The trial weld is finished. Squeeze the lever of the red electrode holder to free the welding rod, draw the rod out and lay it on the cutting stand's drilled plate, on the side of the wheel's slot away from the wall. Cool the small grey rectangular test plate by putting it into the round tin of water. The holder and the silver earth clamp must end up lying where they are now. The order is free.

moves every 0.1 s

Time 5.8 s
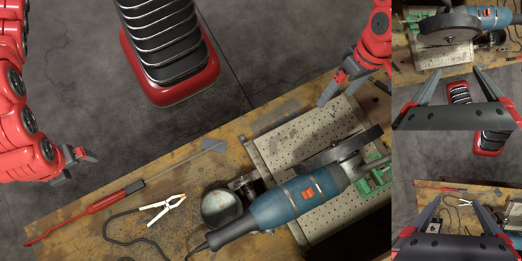C579 R434693265500600500589500546080e419630312 L583698306489594468411476460080e576652372

R500499502500500500495 L500499502
R501503497499500498500 L495501498500498501500
R502511490497501495490e497518494 L488503492500495503493e498495496
R504522478494502490500e491530492 L475507482500490505500e495488494
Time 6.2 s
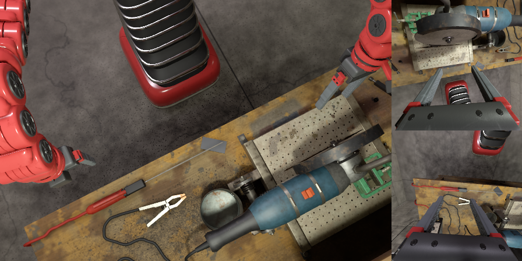C579 R435695263503600499589498546066e419631312 L581699305488594468413475458073e575652371

R506534466491502486490e488540489 L464511473500485507495e491487490
R506543458489503482500 L454515466500481509500e482494482
R507548452487503480489 L448517462499478511495e475501478
R505552450486505479500 L446519460499477512500e472506474
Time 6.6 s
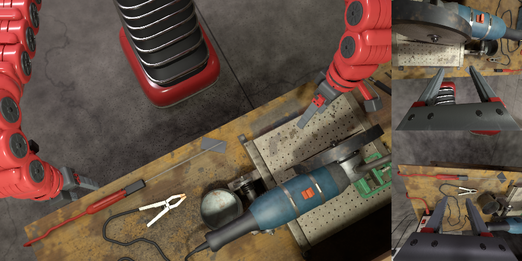C579 R436706252519598489589488544045e414644308 L569703296487593466424468444063e571649367

R504553449486507481490 L444519460499477512495e469508473
R501554450485509482500 L444522461500477512500
R499554451484511484491 L443523463500477512495
R493554454483513486500 L444524464499477512500
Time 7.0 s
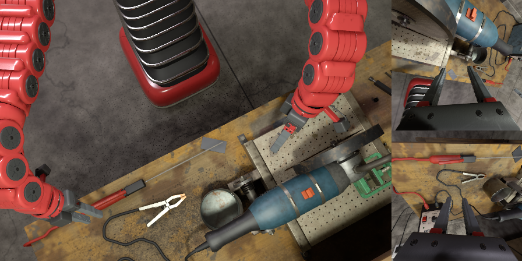C579 R437726234538588472588474539026e410661304 L550711281483591462448459425053e561651358

R488554460483516490494e498559505 L442526467499477512495
R483552470484519494500e501560514 L443527469499477512500
R481544480485522499496 L443530472499477513495
R481537492488523503500 L444533476499477513500
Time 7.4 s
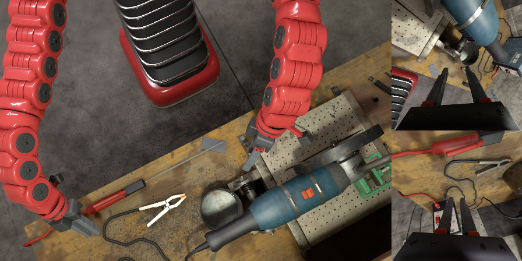C579 R433741225538580454592473528016e409679307 L534719272481589458470454416043e550654351

R484527501490524506496 L444536480499477513495
R485519509492525508500 L445539485499477513500
R487514517494525509497 L446542490499477514494
R489512523497525510500 L448547498500478515500
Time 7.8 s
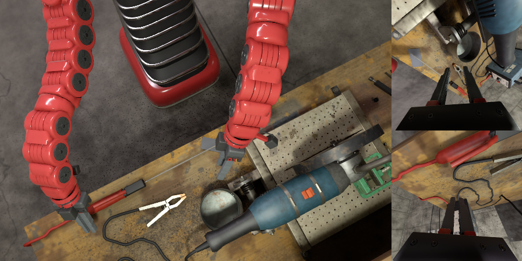C579 R428749226516577438598482503008e423698317 L515733265479586453502452412032e538659346

R492510528500525510500 L450550506500479515495
R497507530502525510500 L454554516502481516500
R502505531505524510492 L458556525503483516496
R506502529506522508500 L465553532504485517500
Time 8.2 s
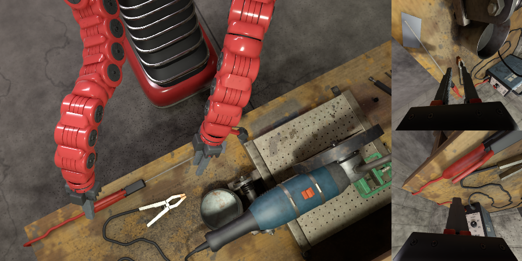C579 R427753236492579440597492477000e441707325 L500750269475583450528457414023e529667346

R507501526507519507500 L472548535506488516500
R505498519505515505500 L482536530505491514500
R505498513504511504500 L487525524505494511500
L492515516
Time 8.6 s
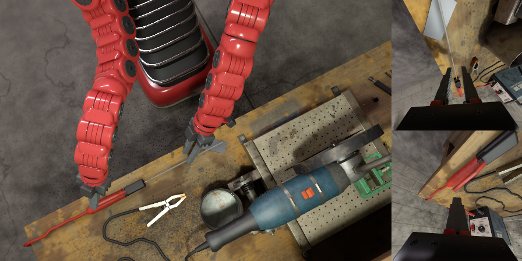C579 R428753241479582446592498462000e451707327 L494761278468582452541466415023e529676350

R502498504 L496507509
R501498502
hold
hold
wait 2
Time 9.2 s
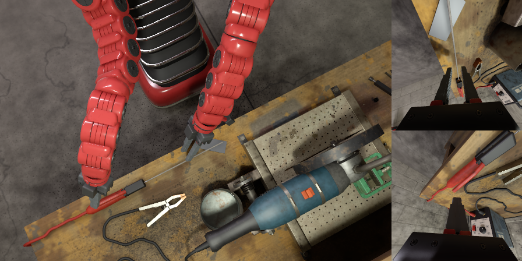C579 R429753242477582448592500460000e452707327 L493763280467582453543469415023e529678351

hold
R500498502 L500498503
R500497502 L501498503
L501498503
R501497502
hold
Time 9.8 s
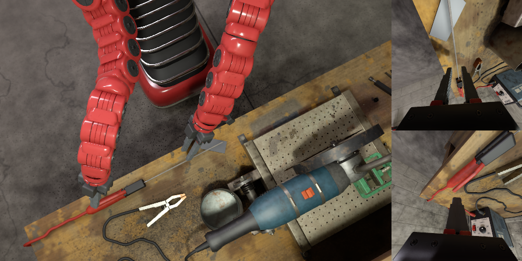C579 R429753242477582448591500460000e452707327 L493763280467582453543469415023e530678351

hold
hold
R500506500 L497505497500500501496
R500513500 L494513492500500501493
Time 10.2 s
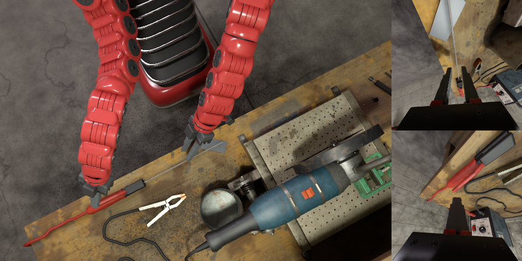C579 R429754242477582447591500460000e452707327 L493764280466581453543469415023e530678351

R500519499 L490521488
R500520500 L489525486500500500494
R500517500 L490523487
R499513501 L493520491
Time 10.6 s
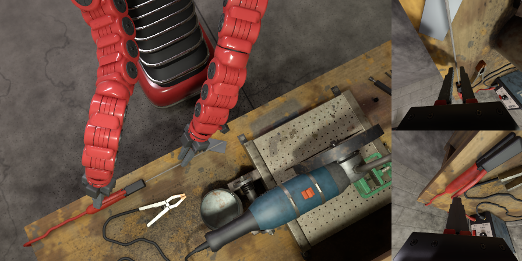C579 R429760242477582448592500460000e451710327 L490772275466582453543470415014e526688348

L497512495
R500504502 L500506499
hold
L500500500500499500486
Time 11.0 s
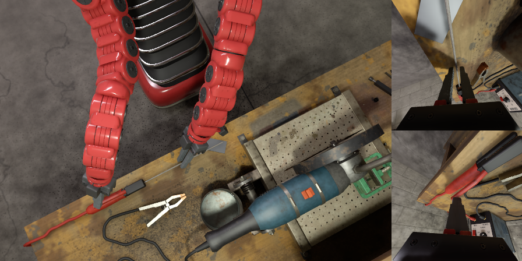C579 R429761242477581447591500460000e451711327 L489774274466582453543469415014e523693348

hold
hold
hold
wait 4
L500499500
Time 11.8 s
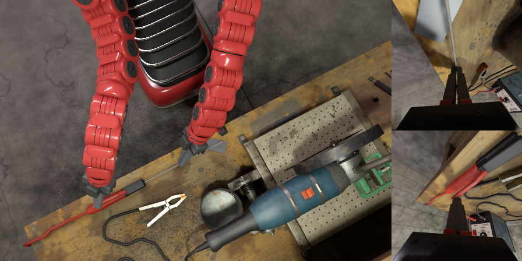C579 R429761242477581447591500460000e451711327 L489774274466582453544470415003e523693348

hold
hold
hold
R500507502
R500511502 L500499501
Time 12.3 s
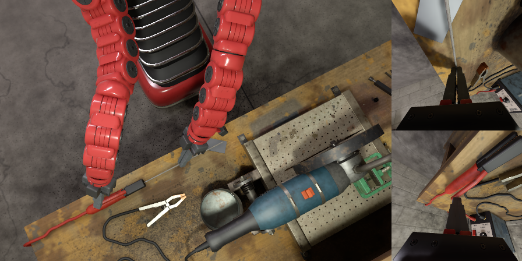C579 R429761242477581447591500460000e451711327 L489774274466582453544470415003e523693348

R500514502 L501499501
R500515502 L502499502
R501515503 L503499502
R502514503 L504499502
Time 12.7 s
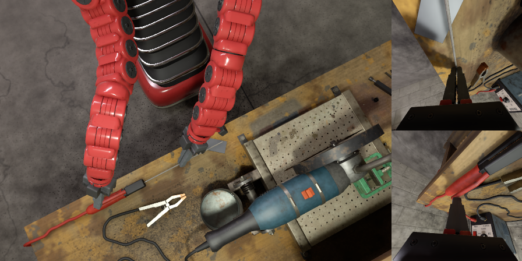C579 R428763241476581446591500459000e450712328 L489774274466581453544469416003e523693348

R502513503 L507499503
R502513503 L510499505
L517499508
L523498511
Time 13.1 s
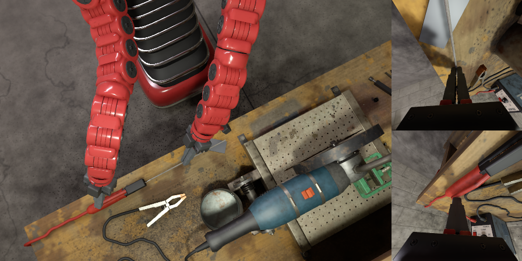C579 R428764241476581446591500460000e450712328 L493774276467581453544469416003e526692349

L521499511
L518500511
R502510502 L511500507
hold
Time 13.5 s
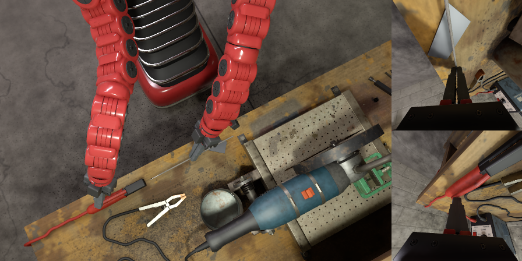C579 R428764241476581446591500459000e450713328 L498774279466581453544469416003e531691351

hold
R501510502
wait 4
L498500499
hold
hold
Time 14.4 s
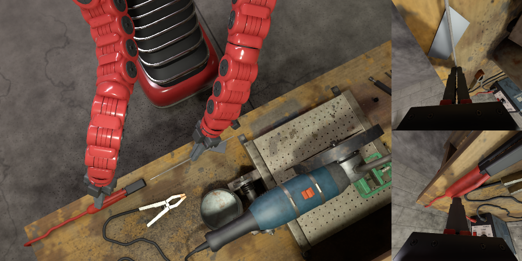C579 R428764241476581446591500459000e450712328 L498774279466581453544470416003e532691351

hold
hold
R501502502 L501490501
R501494502 L503479501
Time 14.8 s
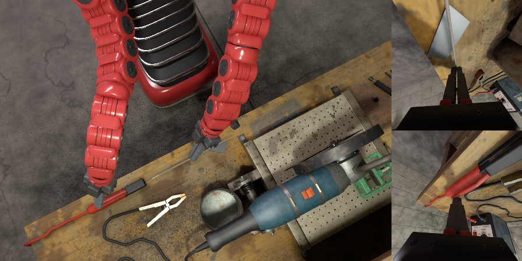C579 R428763242477581446591500460000e450712328 L498773279466581453544469416003e532691351

R501485503 L509464501e512465499
R502478503 L517455501
R506468506501499500500 L532460500503502501500
R514459507500497501510 L547469498504503502500
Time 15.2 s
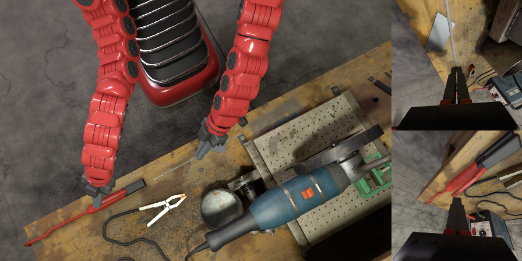C579 R429756242477582447592499460000e452710327 L504761278466582454544470415003e536679352

R526466511501490502507 L560480499505503503500
R536482510501484503509 L568488503504503503500
R543496509501478504500 L571492507503502502500
R547505509501476504505 L570493510502502502500
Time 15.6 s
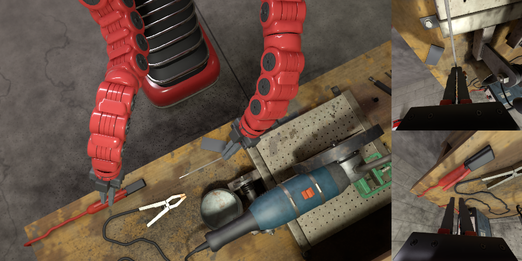C579 R440750245484582444597503476010e458707330 L525757279462583459542476413003e550681354

R553508510500475504500e523504517 L567494515502501503500
R558509512500475504511 L567493519
R565510515499475503500 L566494522500500502500
R569511518498475503506 L565495525499500502500
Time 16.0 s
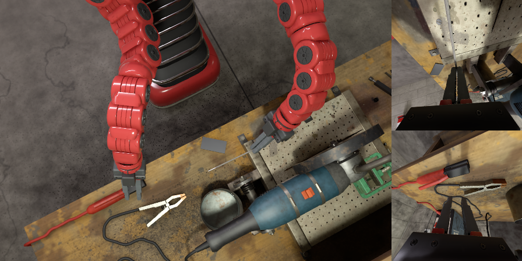C579 R459753248496581442600507504028e465709336 L546755284460582460542477412003e562687359

R569513523498475501500 L565494526498500502500
R566514527498475501505 L563494528498500501500
R559512529499475500500 L563495529498499500500
R552511530499475500505 L562495529498499498500
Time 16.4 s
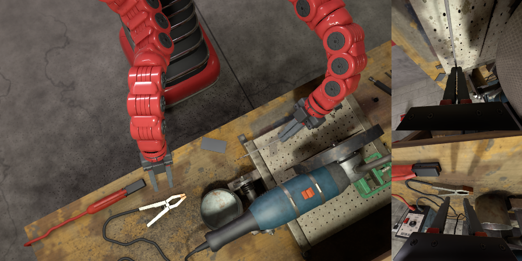C579 R477757255510580441596509527033e473712345 L565754291459581458543476413003e573690366

R545510532500474499500 L562497527498498496500
R540509532501474499503 L557502524499497495500
R535507531501474499500 L542512517
R531507531502474499503 L523520510500498497500
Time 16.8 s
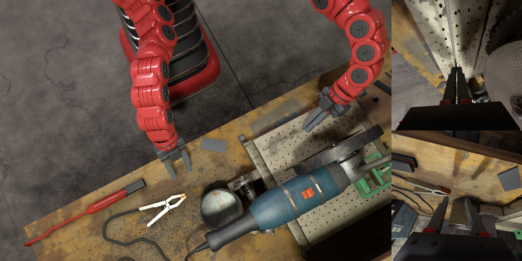C579 R493761266528580447583508556044e475714351 L584756299464582455544473414003e582690371

R527507530502475499500e499501506 L509521505
R524506531502475499503e498501503 L502517502
R522505530502475499500
R520503529502474499503 L499504502
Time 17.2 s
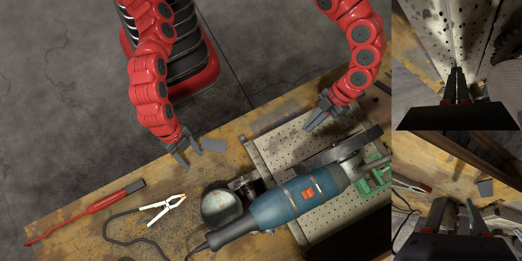C579 R501763276541581458564506576050e475715354 L586761300465582455544473415003e584689371

R517503528503474499500
R516503528504474499500 L499499501500500500510
R514503527504475499500
R513503527503476499504 L498498501
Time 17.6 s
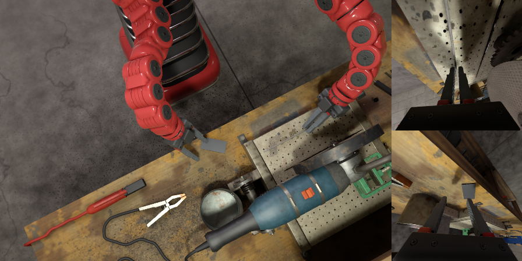C579 R505764283551582473544503590050e472716351 L586761300465582455544473415008e585688370

R511502524503479499500
R509502521502482499500 L498498502
R506500515502487499500
R504501510
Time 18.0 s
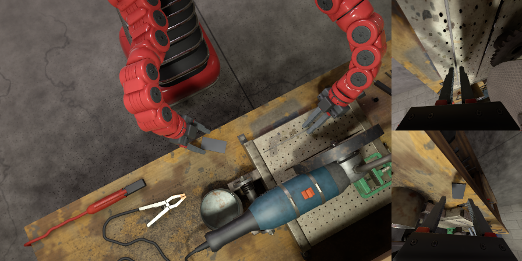C579 R509765290556582486523501597054e470716349 L586761299465582455544473415013e585688370

R502500506501496500500
hold
hold
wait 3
L498498503
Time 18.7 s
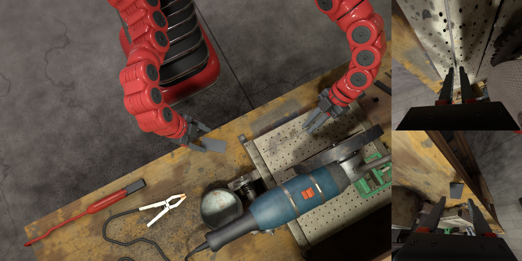C579 R509765291556582488520500598054e470716348 L586761299465582455544473415013e585688370

R499500500 L497497504e500500502
hold
hold
R499499501
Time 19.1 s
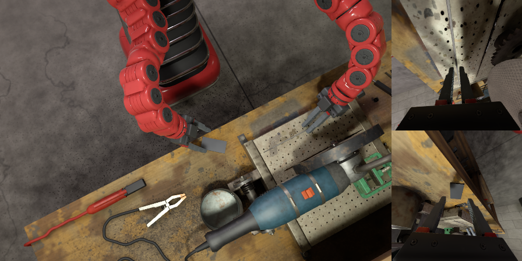C579 R509766291556582488520500598054e470716348 L586761300465582455544473415013e584689371

hold
hold
R504506500 L499490502
R509513499500499500497 L499480502
R514521498 L499466502
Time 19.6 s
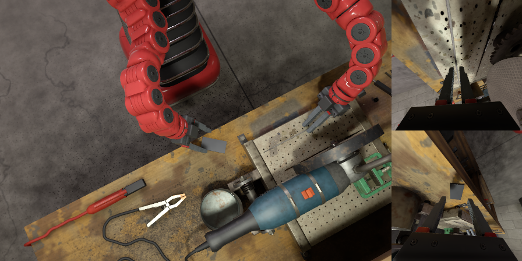C579 R511767291556582489520500598054e470716348 L586759300465582455544472415013e584689372

R516524497 L498455502
R515522496 L498445501
R512518498 L497440501
R507510497 L497436500e505469497
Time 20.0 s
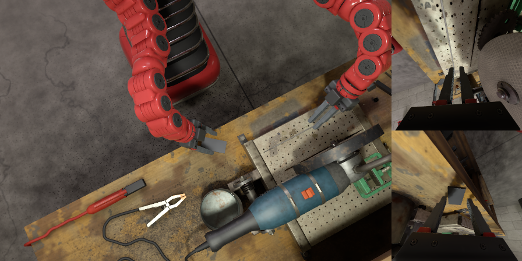C579 R516775290556582489519500598051e470719347 L586744300466582455545472415013e582687374

L498436500e509461498
L499440500e513455500
R500500499500501500460 L498449501e514452504
R500500499500500500460 L499462501e513459504
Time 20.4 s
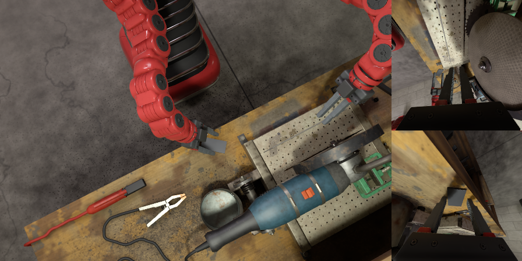C579 R516776290556582489520500598051e470719347 L585727300466582455545472415013e585675374

R500500500500500500460 L499473502e510471503
R500500501500500500490 L498484502
R499500501500500500490
R499500501500500500490
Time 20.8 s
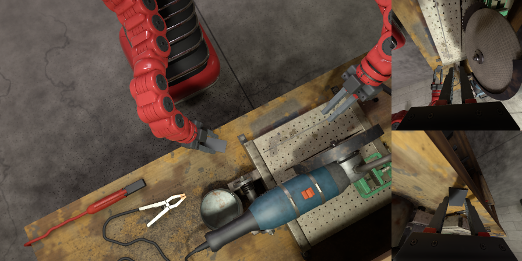C579 R517776290556582489520500598039e470719347 L586718300465582455544473415013e587668375

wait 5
L499499501
hold
L500499500
hold
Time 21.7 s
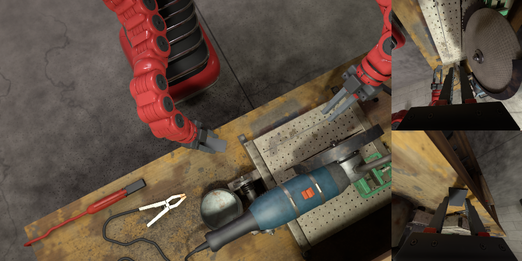C579 R517776290556582489520500598039e470719347 L586718300465582455544473415013e587668375

hold
hold
L499499501
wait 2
R500490500
R500480499
